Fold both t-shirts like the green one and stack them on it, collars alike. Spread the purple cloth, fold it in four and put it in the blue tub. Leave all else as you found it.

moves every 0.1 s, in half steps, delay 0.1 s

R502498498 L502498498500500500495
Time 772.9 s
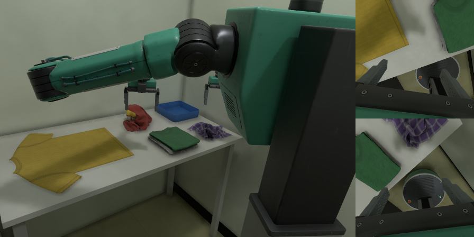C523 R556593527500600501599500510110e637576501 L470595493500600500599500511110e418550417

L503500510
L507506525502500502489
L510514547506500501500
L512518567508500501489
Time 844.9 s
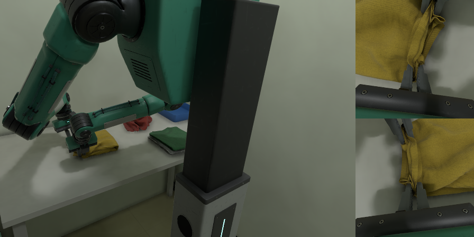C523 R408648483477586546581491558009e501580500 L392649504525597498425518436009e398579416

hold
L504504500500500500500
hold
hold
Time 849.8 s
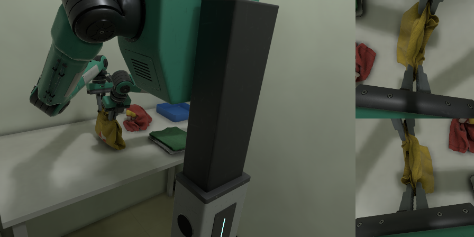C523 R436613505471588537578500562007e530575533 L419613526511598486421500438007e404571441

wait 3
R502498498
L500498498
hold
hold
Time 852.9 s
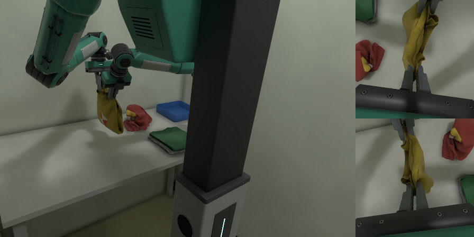C523 R436588504471588537579500562007e530550533 L419588526511598486421500438007e404547441

R505498507500488500500 L504498498500488500500
R507498511500482502500 L505498495500484500500e494498499
R510498513500478502500 L507498495500478500500e485492496
R510498515500474500500 L507498493500474500500e491498495
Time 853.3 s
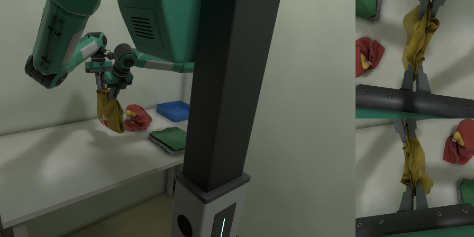C523 R437588506467588534572500569007e533549535 L419589525512598487428500431007e404547441

R510498517500472500500 L507498493500474500500
R512498517500472500500 L509498493500472500500
R512498517500472500500 L509498495500472500500
R510498517498472500500 L509500495500472500500
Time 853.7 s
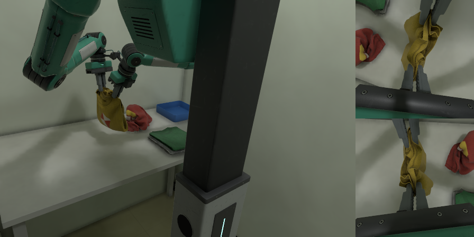C523 R439588510461588527556500583006e540545542 L421589524514598490443500418007e404548439

R510498517498472500500 L507498495500472500500
R510498519500472500500e528468529 L507498493500472500500
R510500517500472500500e526466529 L507498493500472500500
R510500515500472500500 L507500493500472500500
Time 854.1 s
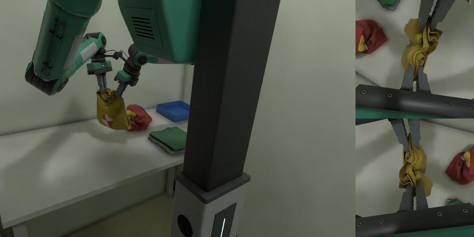C523 R441588515457588518538500593006e546539548 L422589523516598493462500407007e406551436

R510498517500472502500 L509500493500474500500
R512498517500472500500 L507498493500474500500
R512498517500472500500 L507498493500472500500
R510498517500472500500 L507498493500472500500
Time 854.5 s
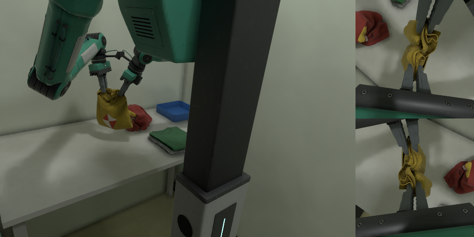C523 R443588519453588507515500599006e553531554 L424589522517598497484499401007e409555433

R510498517500472500500 L507498493500472502500
R510498517500472500500 L507500493500472502500
R510500517500472500500 L507500493500472500500
R510500517500472500500 L507498493502472500500
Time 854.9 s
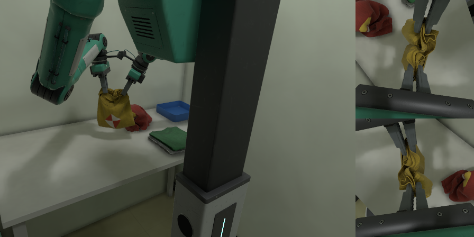C523 R445588523453588498497500600006e556526556 L425589521517599500503500400007e411557431

R510498517500472500500e506466517 L507498491500472500500
R510498515500472500500e504466518 L507498493500472500500
R510498517500472500500 L507498493500472500500
R510500517500472500500 L507500493500474500500
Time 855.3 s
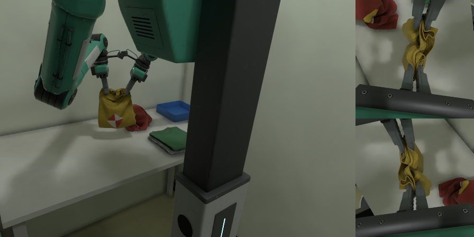C523 R447589528455588488473500596006e559518561 L427589520516599504527500404007e415560428

R510498515500472500500 L507498493500474500500
R510498515500472500500 L507500493500472500500
R510500515500472500500 L507498493500472500500e525512493
R510498515500474500500 L505498493500474500500e526512495
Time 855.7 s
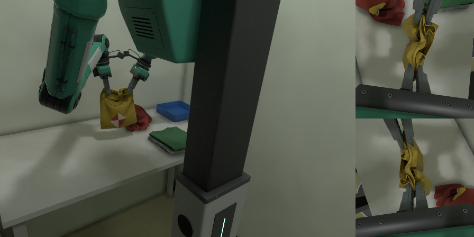C523 R449589532458588478454500589006e560514562 L428589519515599507546500411007e420563426

R508498513500476500500 L505498493500476500500
R507498509500480500500 L505498495500482500500
R505498505500486500500 L503500496500486500500
R502498502500492500500
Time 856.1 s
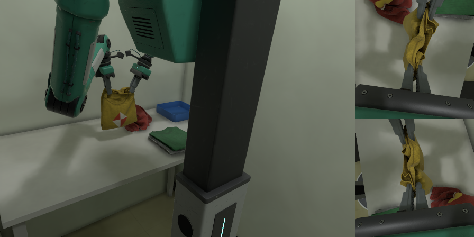C523 R451589534461588473442500582006e560512563 L430589519514599509557499418007e423565426

L500498496
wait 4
R500498496 L500498496
hold
R500498496
R500498496 L500498496
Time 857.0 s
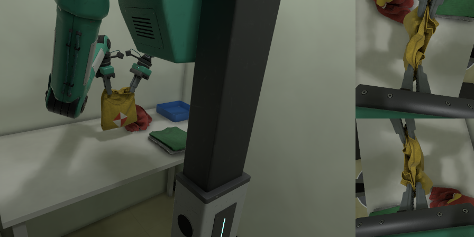C523 R451589534462588472441500580006e560512563 L429589519514599510559500419007e424565425

hold
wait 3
R500498496e506530487
Re517562472
Re518572464
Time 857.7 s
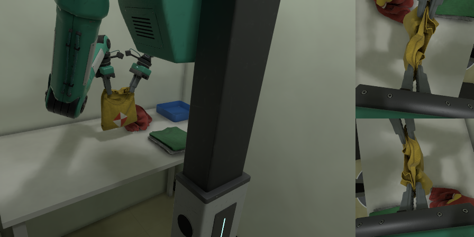C523 R451589534462588472440500580006e562518560 L429590518514599509559499419007e423565425

Re513572460
R500500498502500500500e511570456
R500500498e506570453
Re502570449
